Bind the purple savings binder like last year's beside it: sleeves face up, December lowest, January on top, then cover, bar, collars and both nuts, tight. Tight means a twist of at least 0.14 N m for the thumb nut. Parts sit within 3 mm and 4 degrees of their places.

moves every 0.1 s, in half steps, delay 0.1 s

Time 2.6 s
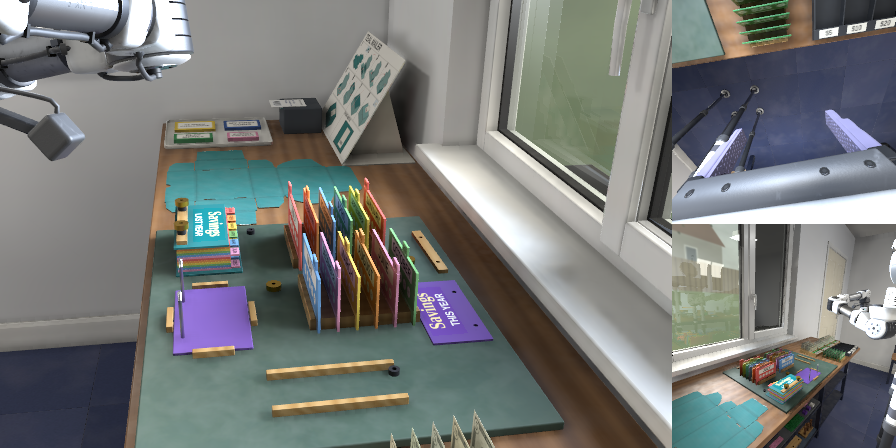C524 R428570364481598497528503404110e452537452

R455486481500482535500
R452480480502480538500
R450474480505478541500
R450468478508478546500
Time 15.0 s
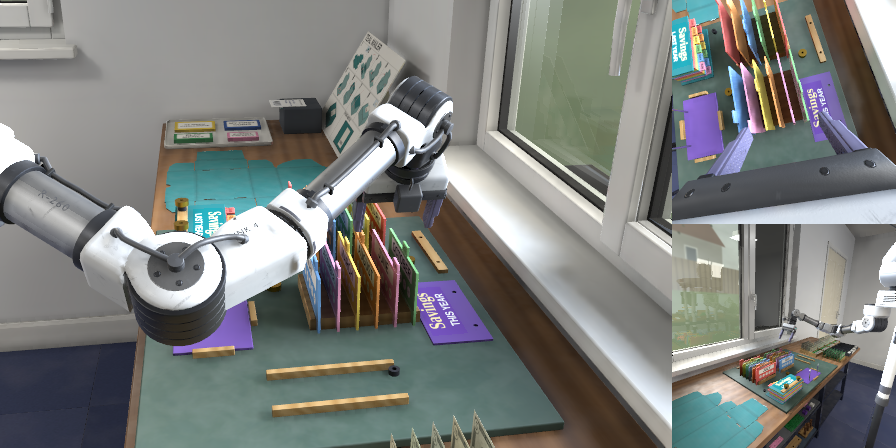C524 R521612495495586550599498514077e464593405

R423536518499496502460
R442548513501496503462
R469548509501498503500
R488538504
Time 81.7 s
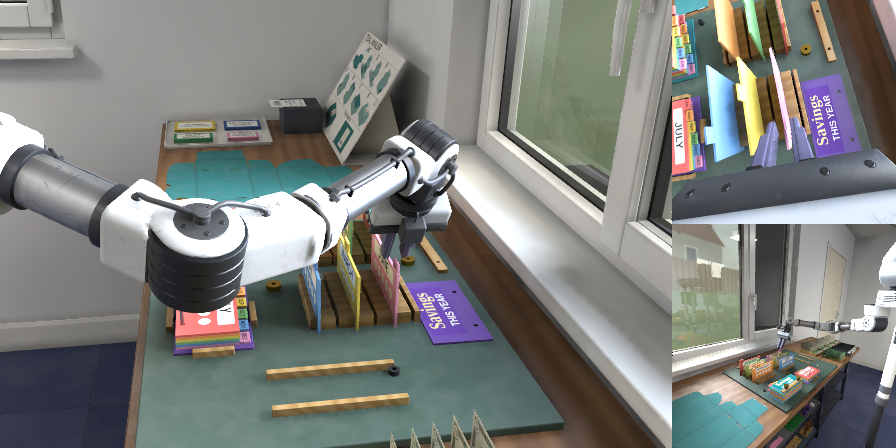C524 R528629503492587549599500517018e470584411

R499546497499500497500e494516499
R499532497
R501516498
hold
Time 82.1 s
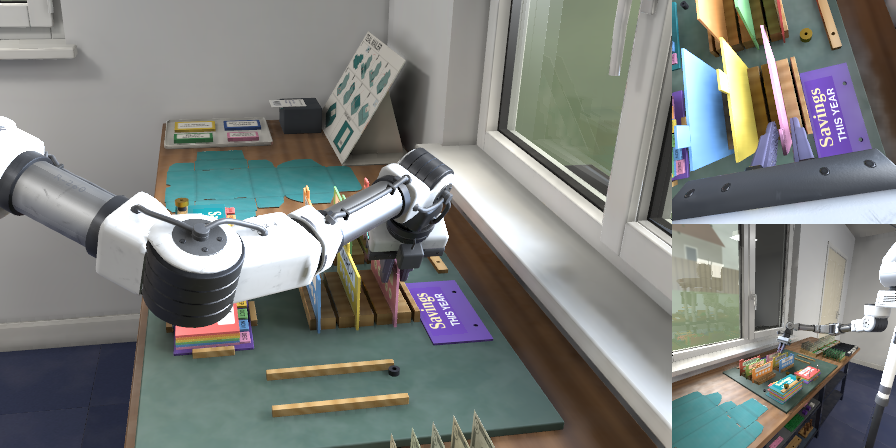C524 R528638503493587549599499517018e468587411

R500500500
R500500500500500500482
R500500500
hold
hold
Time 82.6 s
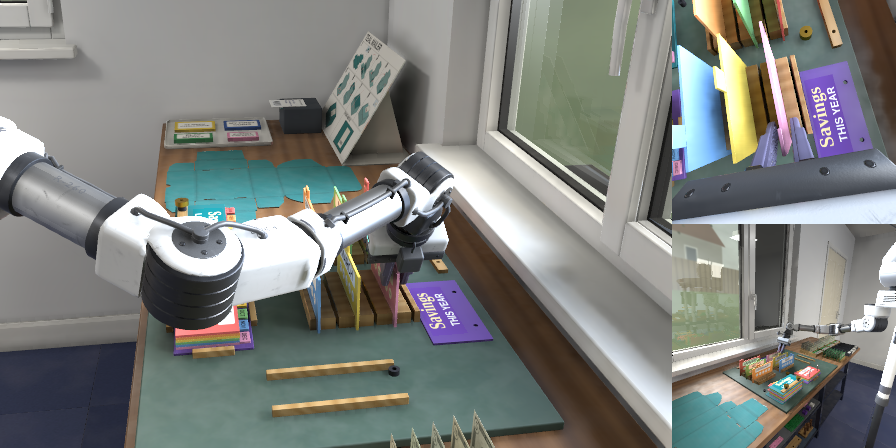C524 R528638503493587549599499517015e468587411

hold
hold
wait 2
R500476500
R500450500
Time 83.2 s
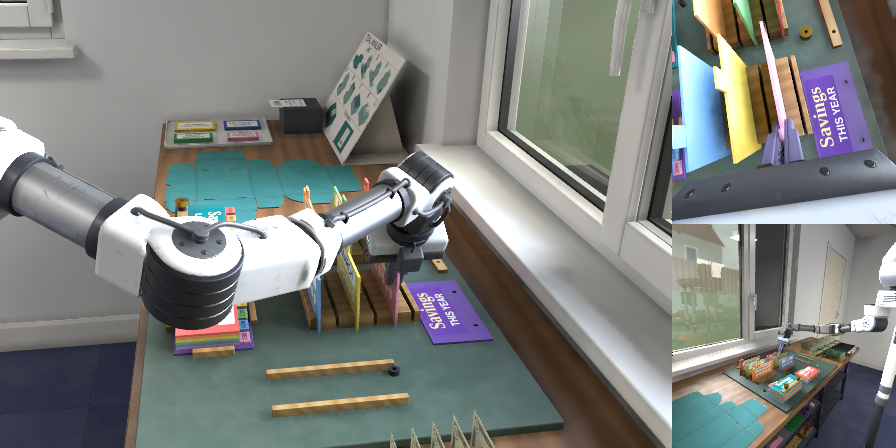C524 R528638503493587549599499517003e469587411

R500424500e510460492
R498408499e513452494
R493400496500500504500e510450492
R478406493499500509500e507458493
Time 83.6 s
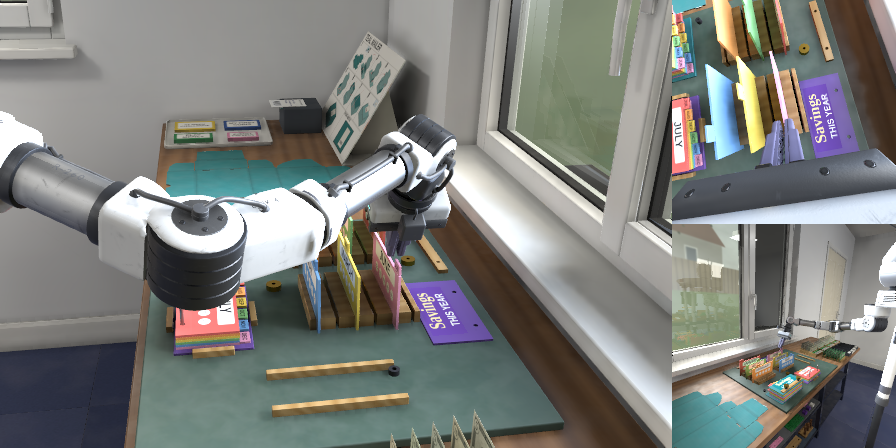C524 R528620502493587549599499516001e471577409

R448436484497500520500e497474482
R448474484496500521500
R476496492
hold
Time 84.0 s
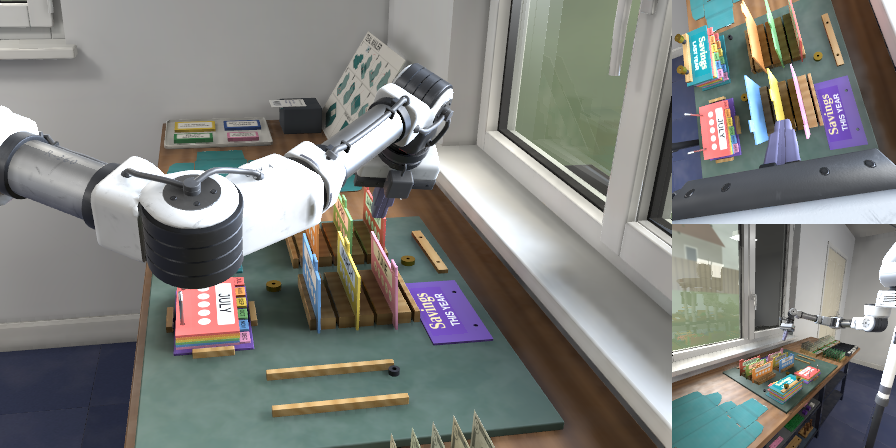C524 R520609500483587547598511516000e470574406

hold
R510518504500500496510
R522538507503500492514
R529556511504500490500
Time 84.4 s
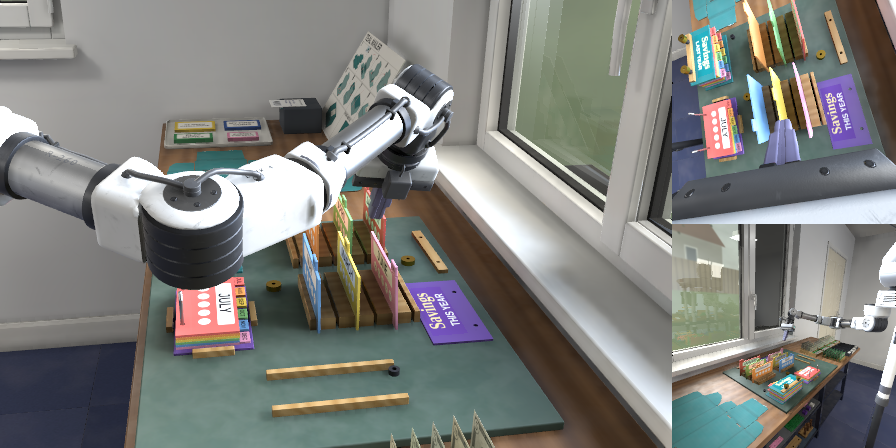C524 R521611500484587547598509516000e470576407

R533562511503500488518
R530552509502498489500e500520512
R519536507503498492500e500510507
R510518504
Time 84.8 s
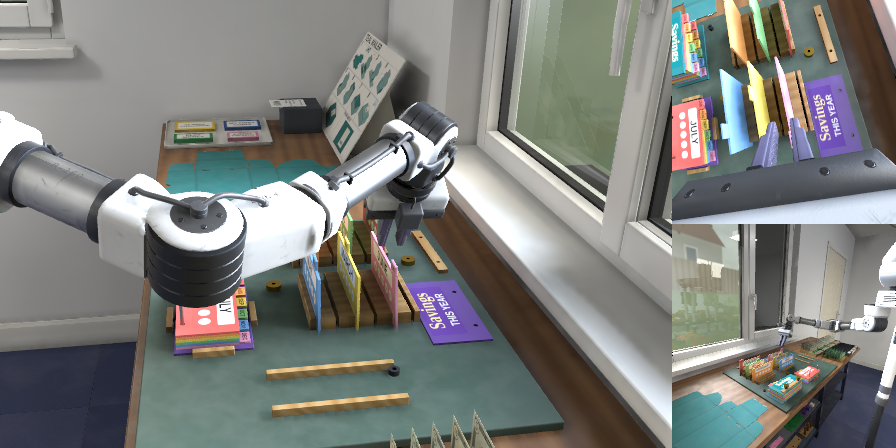C524 R527623502490587549598501517018e470581410

hold
hold
hold
hold
R501498494
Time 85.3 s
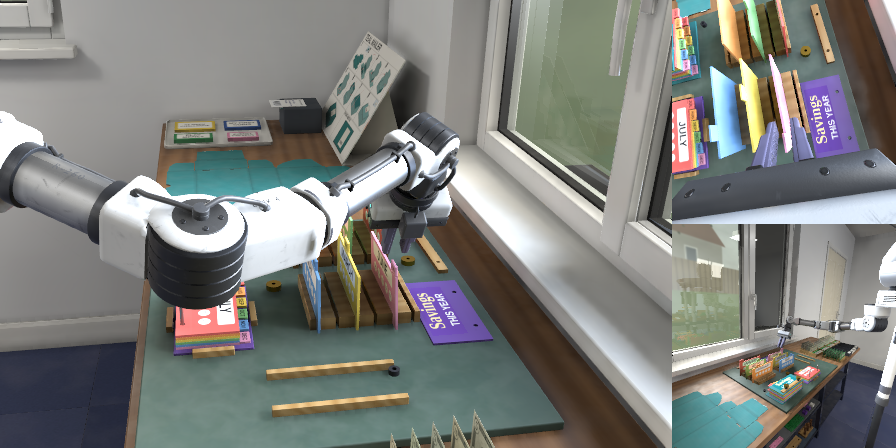C524 R528624503491587549598500517018e470581410

R504498490498502499500
R503498492
hold
hold
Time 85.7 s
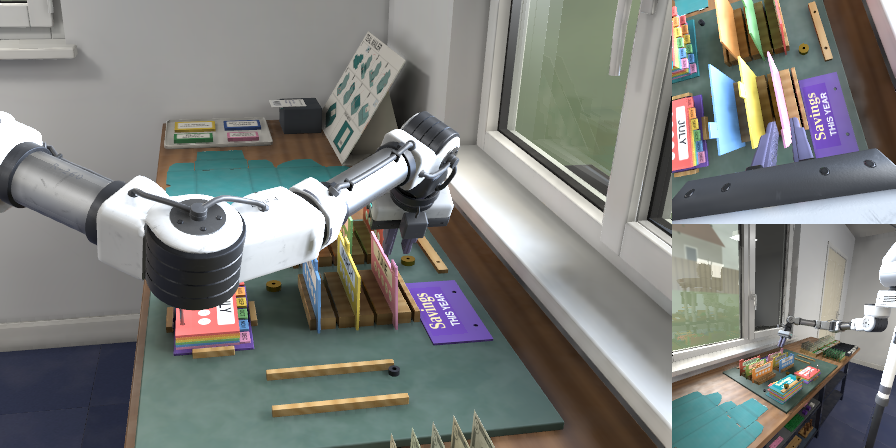C524 R529624501492587549599500516018e470581409

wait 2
R499516502501500498500
R497534501502500497500
R496548500501500494500
R497552501501500491500
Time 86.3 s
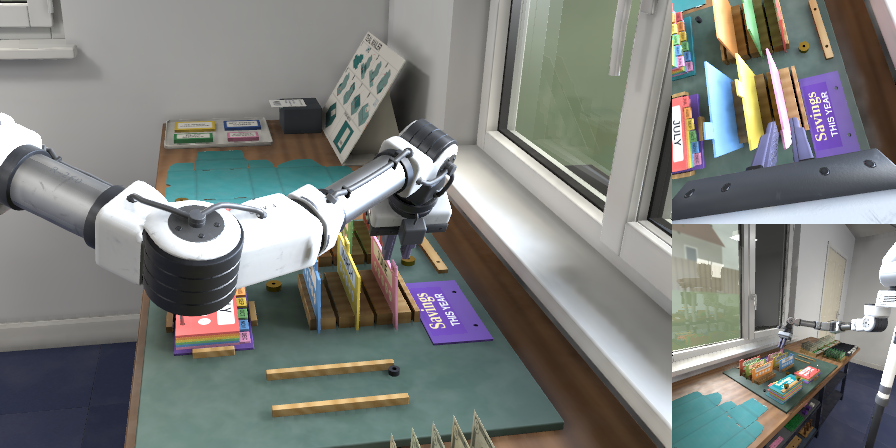C524 R528629501494587550599498516018e468585408

R497544501
R498532499500500496500e493514496
R498518499e498502496
R500504500
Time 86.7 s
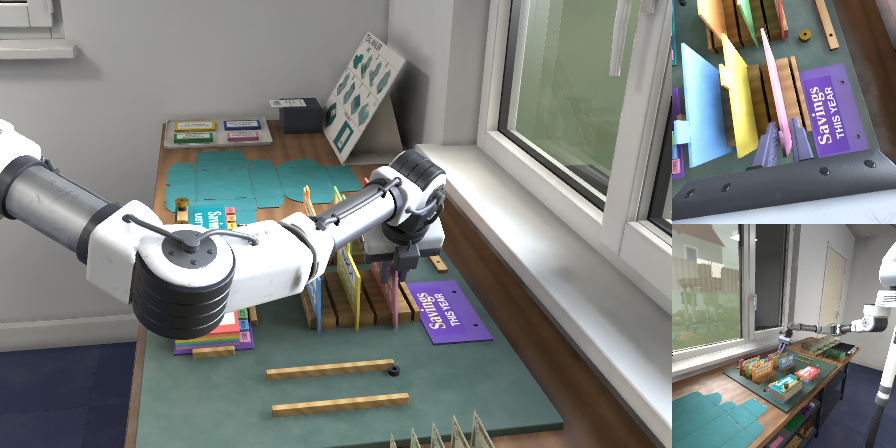C524 R528638501497587550598493517018e466588407

hold
R500500500500500500482
hold
hold
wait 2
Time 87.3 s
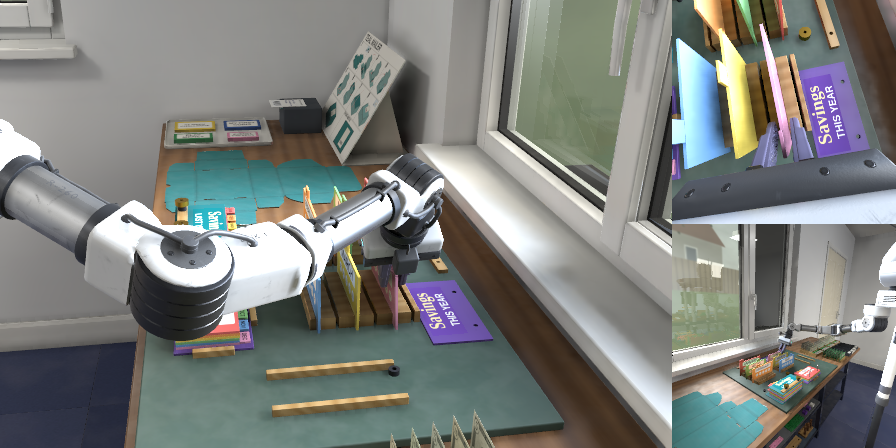C524 R528638501498587550598493517014e466588407

hold
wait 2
R500500500500500500500
R500496500
R500474500
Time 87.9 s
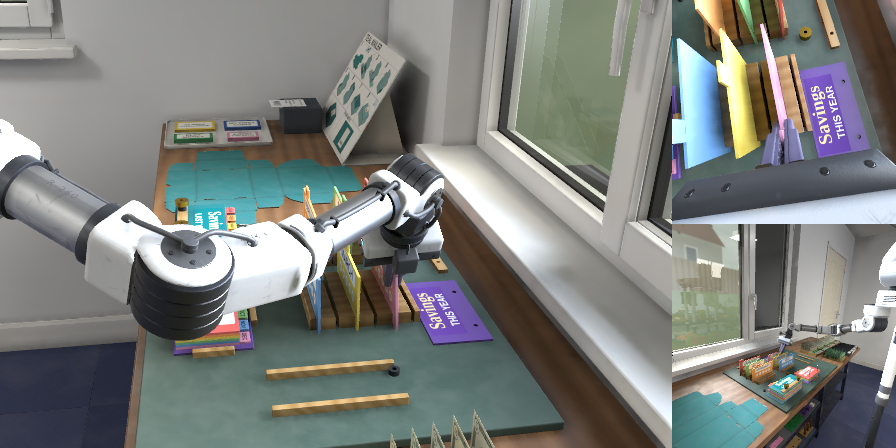C524 R528638501497587550598493517003e467588407

R500448500
R500422500
R498404499501500503500e513452494
R489400495499498506500e513446494
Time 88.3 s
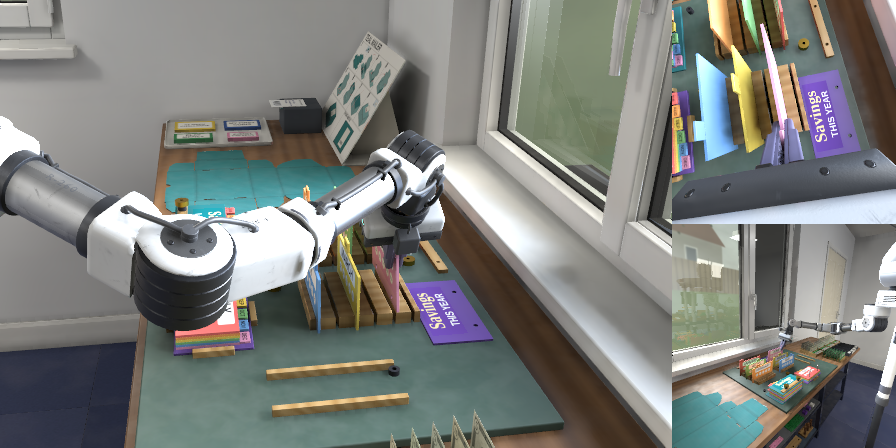C524 R528625501497587550598493517003e469581406

R473408490498498511500e508452491
R448438484498500522500e500472486
R427472478496500533500e493494484
R416492476493500538500e488506481
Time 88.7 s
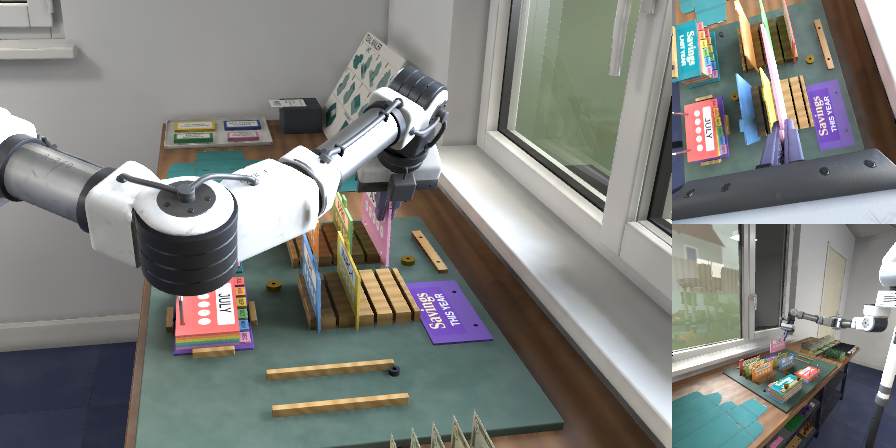C524 R519608499487587548598506517003e469574403

R414496475494500539500e487510480
R414498475494500539500e487514483
R414500475494498539500e484518480
R418504477494498539500
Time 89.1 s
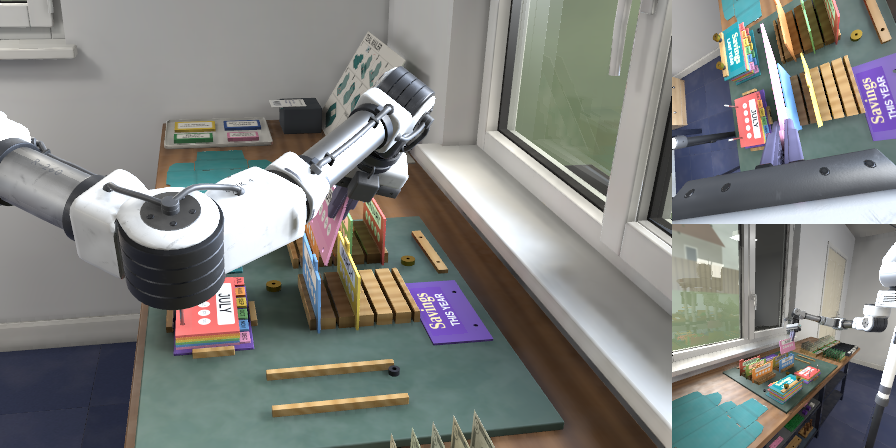C524 R501607493463581545593534516003e466577399

R426506479493500538500
R432514484493500538500
R437520487494498539500e488532497
R443526493494498539500e490530501
